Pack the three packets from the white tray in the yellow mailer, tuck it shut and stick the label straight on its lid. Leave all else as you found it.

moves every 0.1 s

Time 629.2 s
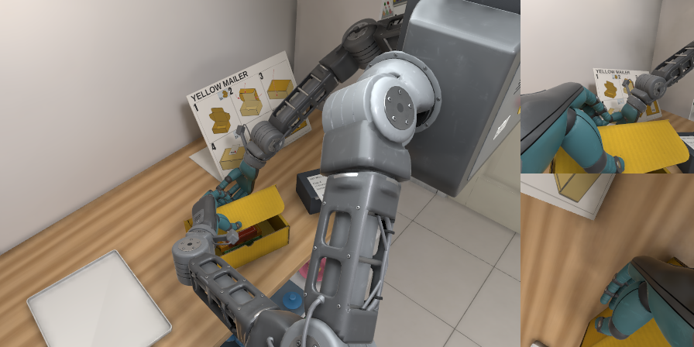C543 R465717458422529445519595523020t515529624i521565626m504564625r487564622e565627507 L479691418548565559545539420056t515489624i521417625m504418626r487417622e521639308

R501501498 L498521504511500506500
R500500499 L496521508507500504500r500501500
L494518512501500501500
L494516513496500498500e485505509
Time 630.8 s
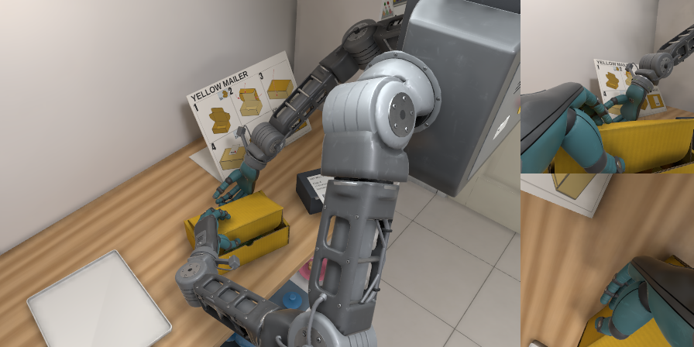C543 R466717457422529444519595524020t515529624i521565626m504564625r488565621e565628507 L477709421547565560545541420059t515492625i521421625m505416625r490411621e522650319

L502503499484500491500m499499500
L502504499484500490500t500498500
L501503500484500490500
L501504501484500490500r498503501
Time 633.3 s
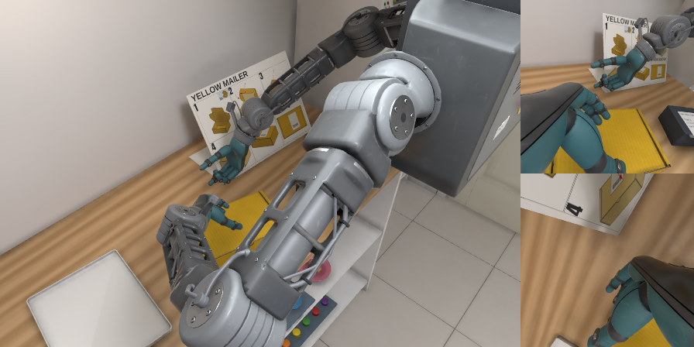C543 R458705469422529445519595523047t515506627i518590627m505545600r489544602e565621512 L478697420566570527549488414064t515493624i521414625m504414625r488413622e489621312

Rm501500484r500501476
Rm501499493r500500491
Rr500500494
R501500500499500500500t501505501i500495501
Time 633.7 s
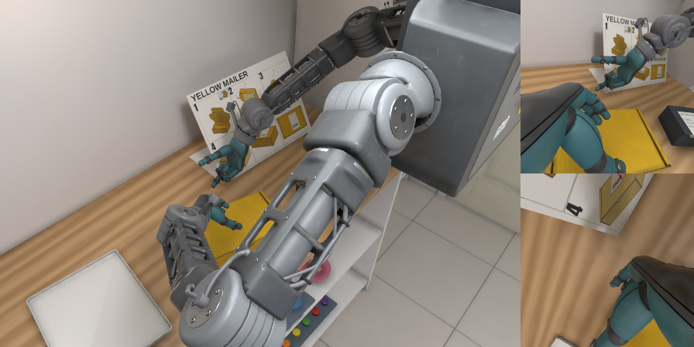C543 R458705469422529445519595523071t514488623i515604624m506543575r490540569e565621512 L478697420566570527549488414064t515493624i521414625m504414625r488413622e489621312

R507498498492501500500t501512501i500488501
R514496495485502500500t500515501i500489500
R519496494482502500500t500513500i500493499
R518495493481501501500t500513500i500491499
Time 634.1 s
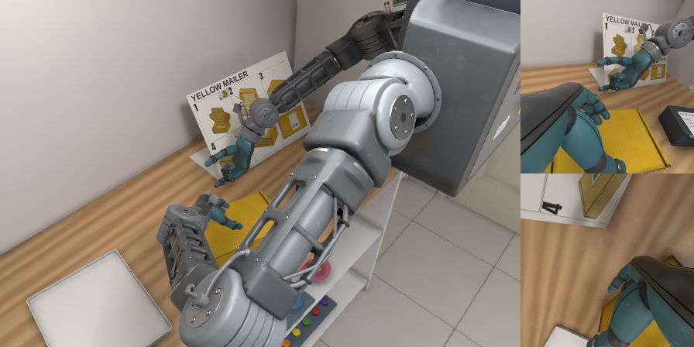C543 R463703467421519442520598506048t515503624i515590625m506543575r490540566e572626516 L478697420566570527549488414064t515493624i521414625m504414625r488413622e489621312

R519495493481502501500t500513500i500488500
R521495492481503500500t500512500i500488500
R523495492481503500500t500504500i500496500m500500499
R524495491481504499500t501516498i501484498m500500497r500500498
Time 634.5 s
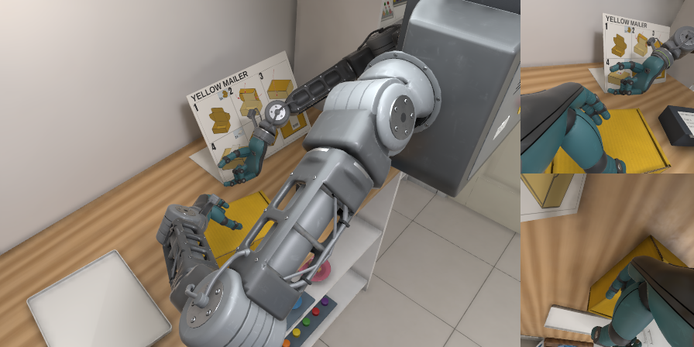C543 R472700464418503442519596477029t515517624i515578625m506543574r490540566e586636518 L478697420566570527549488414064t515493624i521414625m504414625r488413622e489621312

R527495489481505499500t500502500i500497500m500501500r501500500
R530494487482506498500t500503500i500495500m500500501
R536494485483508497500t499495501i499505501r500500501
R540494484485510497500
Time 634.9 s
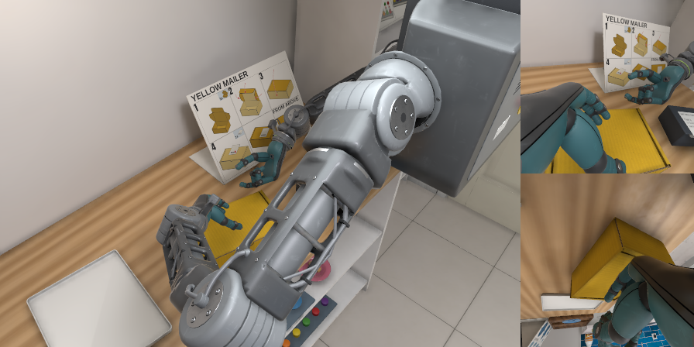C543 R485697459413491451519585451021t515521624i515572625m507543574r490540566e601643519 L478697420566570527549488414064t515493624i521414625m504414625r488413622e489621312

R545495482489513495500t500498500
R546496481493515494500
R540496484496514495500e497466526
R534499488499512496500
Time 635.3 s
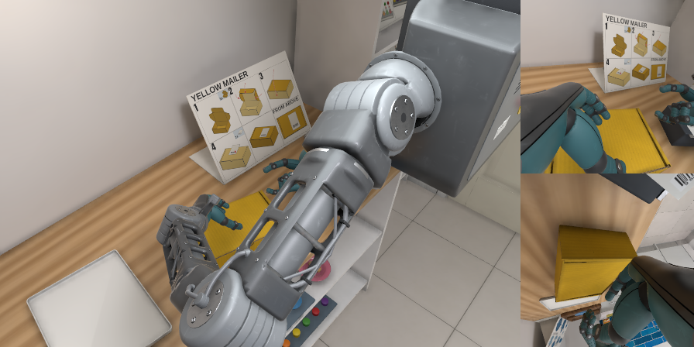C543 R503695452405493471513578438024t515519624i515574626m507543574r490540566e609635527 L478697420566570527549488414064t515493624i521414625m504414625r488413622e489621312

R530502491502512495500
R533503490504514495500
R536505490506515494500
R538507491507516493500e501509495
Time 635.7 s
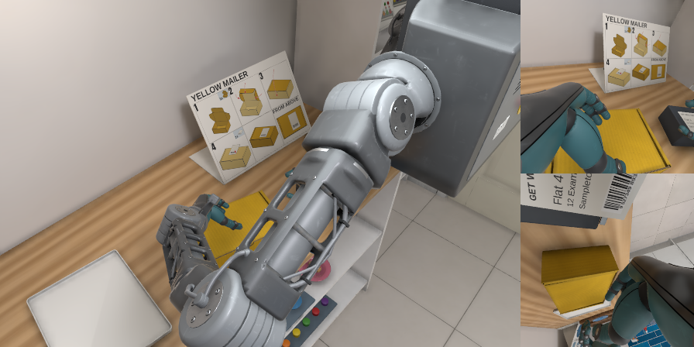C543 R517697449400501491507580440024t515519624i515574626m507543574r490540566e600626531 L478697420566570527549488414064t515493624i521414625m504414625r488413622e489621312

R537508492508516493500e517524490
R538510493509516493500e524531486
R538512495509516493500e520530483
R538515498508516492500e517527483
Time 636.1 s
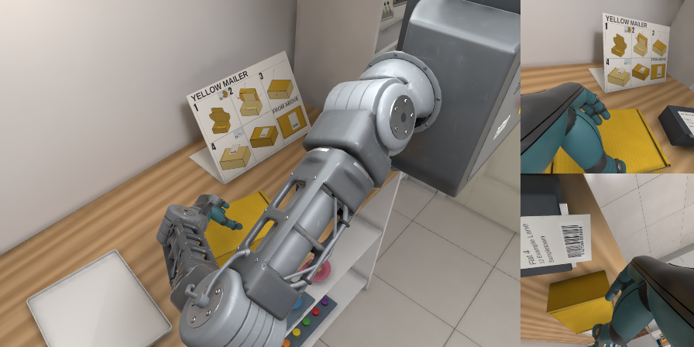C543 R534702447402511515502586450024t515519624i515574626m507543574r490540566e608638526 L478697420566570527549488414064t515493624i521414625m504414625r488413622e489621312

R540518500507515491500e527527481
R542520503505514490500e531522484
R542522507502512488500
R536521509500509488500
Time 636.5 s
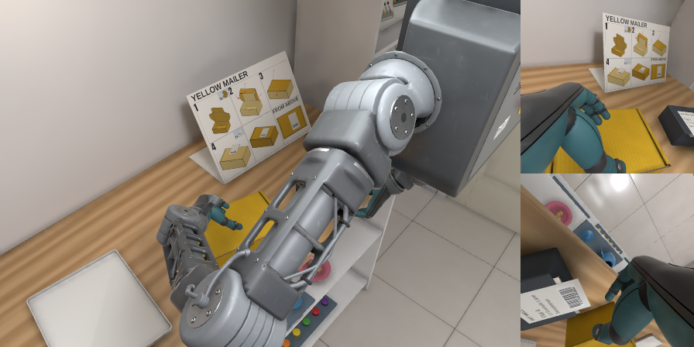C543 R552711449410524536507589455024t515519624i515574626m507543574r490540566e619646519 L478697420566570527549488414064t515493624i521414625m504414625r488413622e489621312

R530518509498507489500
R518511506498504493500
R506504503
hold
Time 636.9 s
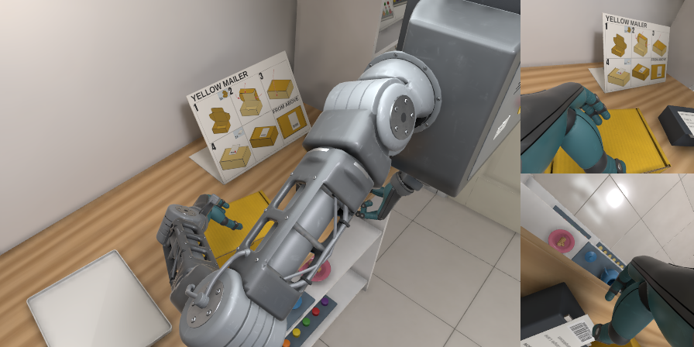C543 R560717452415534540513587453024t515519624i515574626m507543574r490540566e624646520 L478697420566570527549488414064t515493624i521414625m504414625r488413622e489621312

hold
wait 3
R499500499
hold
hold
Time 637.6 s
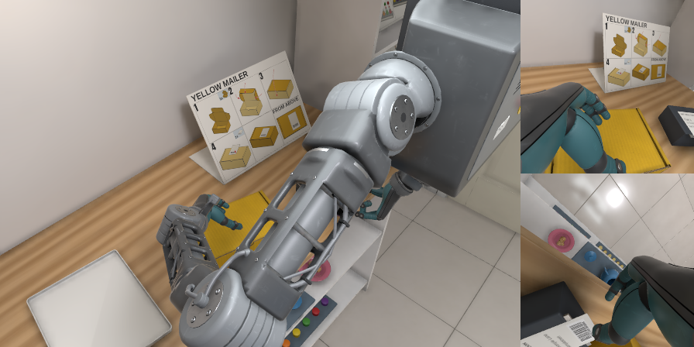C543 R560717452415534540513587453024t515519624i515574626m507543574r490540566e623646520 L478697420566570527549488414064t515493624i521414625m504414625r488413622e489621312

hold
R487503506t500511500i500488500
R475506512500499500500t500504499i500496499
R472505514t500509499i501491498m500500498r500500498
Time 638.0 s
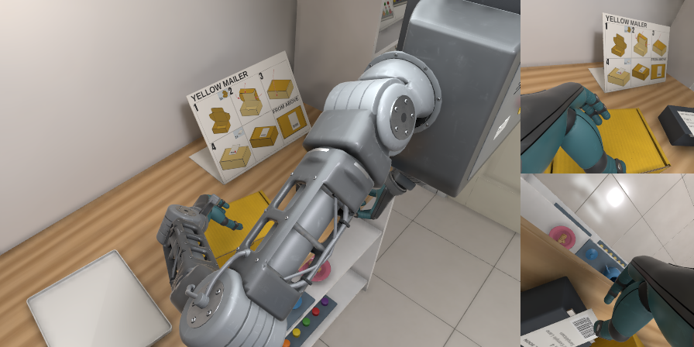C543 R555718454415534540513587453014t515526624i515567626m507543574r490540566e621645520 L478697420566570527549488414064t515493624i521414625m504414625r488413622e489621312

R478502511t500503500i501494500m499500500r500500501
R488500506t500502501i500498501r500500501
R495500502t500502501i500498501m500500501r500500501
Rt500501500i500499500
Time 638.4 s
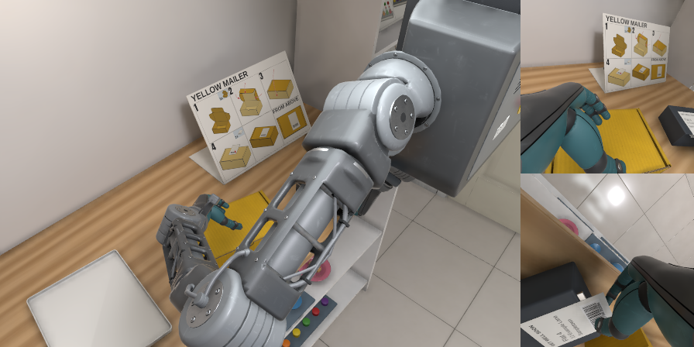C543 R549718457415534540513587453010t515529625i516564626m506543574r490540566e618644521 L478697420566570527549488414064t515493624i521414625m504414625r488413622e489621312

Rt500505499i500493499r500500499
Rt500501500i500499500r500499500
Rt500504499i500496499m500500499r500500499
R501500500t500500501i500502500m500501500r500500501
hold
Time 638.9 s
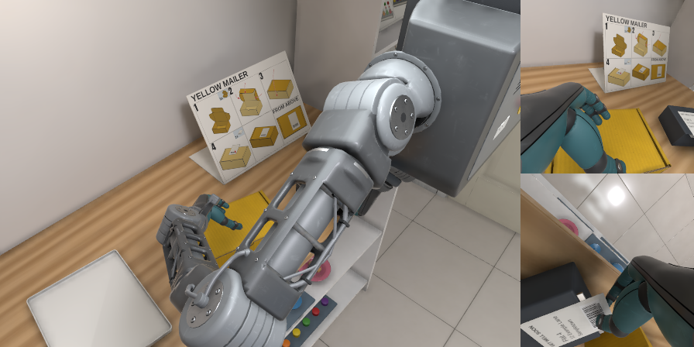C543 R549718457415534540513587453004t515532624i516560625m506544574r490540566e618644521 L478697420566570527549488414064t515493624i521414625m504414625r488413622e489621312

Rt500499500m500500501
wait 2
Rr500500499
Rt500504500i500496500
hold
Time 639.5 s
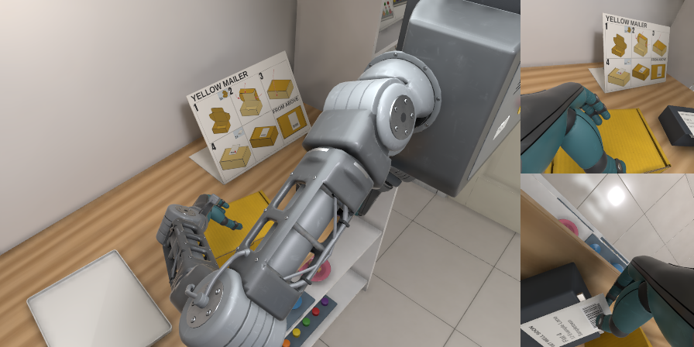C543 R549718457415534540513587453003t515534624i516559625m506544575r490540566e618644521 L478697420566570527549488414064t515493624i521414625m504414625r488413622e489621312

Ri500496500
Rt500504500i501496500
Ri501496500
Rt500504500i501495500
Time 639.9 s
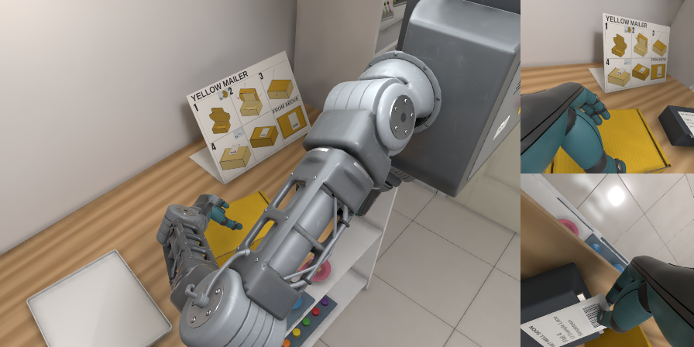C543 R549718457415534540513587453000t515538624i517554626m506544575r490540566e618644521 L478697420566570527549488414064t515493624i521414625m504414625r488413622e489621312

Rt499504500i500496500
Rt500501500i500499500
R500499500t501505498i501495498m500500498r500500499
R500497500t501508497i501492496m500500497r500500497
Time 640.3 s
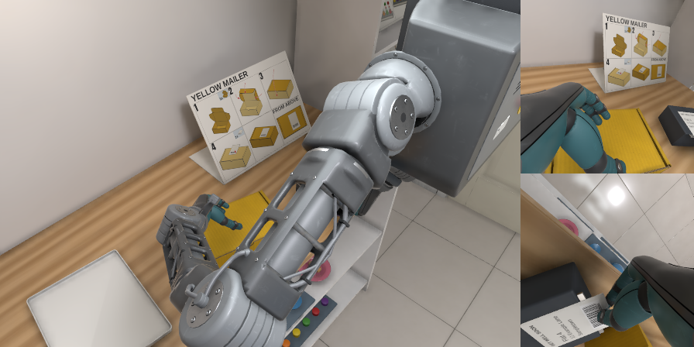C543 R549718457415534540513587453000t515539624i517553626m506544574r490540565e618644521 L478697420566570527549488414064t515493624i521414625m504414625r488413622e489621312

R500496500m500500497
R501495500i501494498m500500497r500500497
R501494499m500500497r500500497
R501493499i501493498m500500497
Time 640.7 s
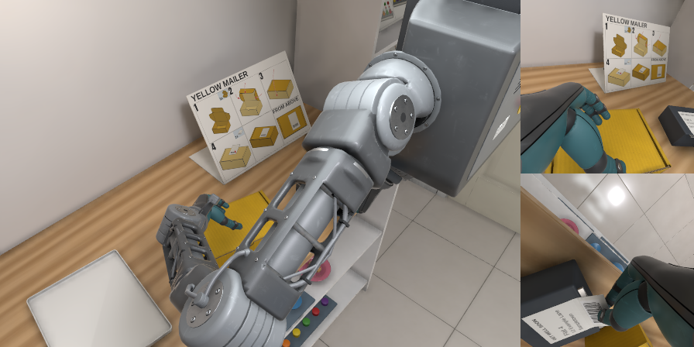C543 R549716457415534540513587453000t516540624i517551625m506544569r490540561e619643522 L478697420566570527549488414064t515493624i521414625m504414625r488413622e489621312

R502491498t500508497i501492497m500500497r500500497e498496503
R504488498t500509497m500500497
R506483497t501510497i502491497m500500497r500501497
R507478497m500500497
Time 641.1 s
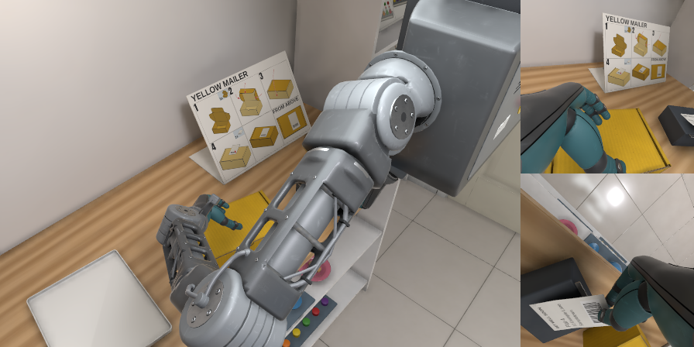C543 R551710456415534540513587453000t516540624i517551625m506544566r490541558e619642523 L478697420566570527549488414064t515493624i521414625m504414625r488413622e489621312

R507475497m500500497
R507475497t500509497m500501498r500501499
R506481498
R503490498
